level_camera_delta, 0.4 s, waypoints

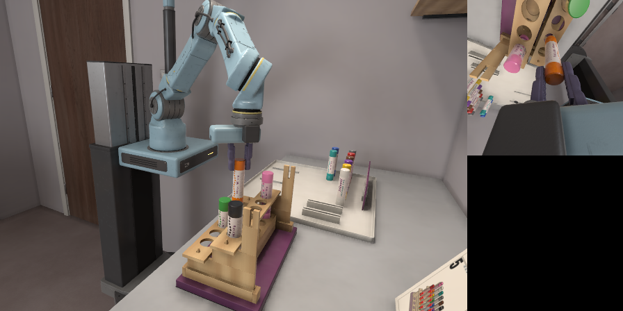R 32 194 593, 0 100 -1, -97 0 -25, 25. Base. Camera 382, 1 28 96, 100 -4 0

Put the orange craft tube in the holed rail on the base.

R499509508488500495475 B500500500
